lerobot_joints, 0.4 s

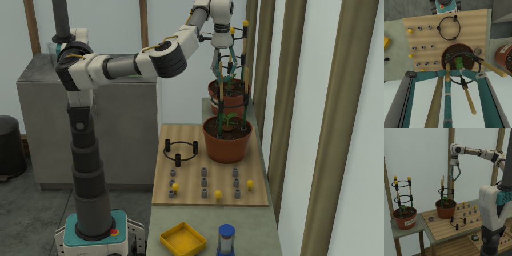R joints 110 32 -88 99 107 -99 21, 572 -91 1203, 2 0 -100, 68 73 1, 5, tips 0 -9 197, 6 5 197, -9 5 197. Torso joints 423. Base. Camera 255 -1845 2074, 10 85 -52, 99 -11 0
{"j1.pos": 109.9, "j2.pos": 31.7, "j3.pos": -88.4, "j4.pos": 98.7, "j5.pos": 106.8, "j6.pos": -98.7, "j7.pos": 21.1, "grip.pos": 3, "thumb_x.pos": 0.0, "thumb_y.pos": -9.4, "thumb_z.pos": 196.9, "index_x.pos": 6.2, "index_y.pos": 4.8, "index_z.pos": 196.9, "middle_x.pos": -8.9, "middle_y.pos": 5.0, "middle_z.pos": 197.3, "t1.pos": 423.5, "forward.pos": 0.0, "left.pos": 0.0, "turn_left.pos": 0.0}

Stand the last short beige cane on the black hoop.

{"j1.pos": 110.0, "j2.pos": 31.6, "j3.pos": -88.4, "j4.pos": 98.5, "j5.pos": 107.4, "j6.pos": -99.5, "j7.pos": 21.2, "grip.pos": 5, "thumb_x.pos": 0.0, "thumb_y.pos": -12.0, "thumb_z.pos": 197.2, "index_x.pos": 8.3, "index_y.pos": 6.0, "index_z.pos": 197.1, "middle_x.pos": -10.4, "middle_y.pos": 5.3, "middle_z.pos": 197.6, "t1.pos": 423.2, "forward.pos": -0.2, "left.pos": 0.0, "turn_left.pos": 0.0}
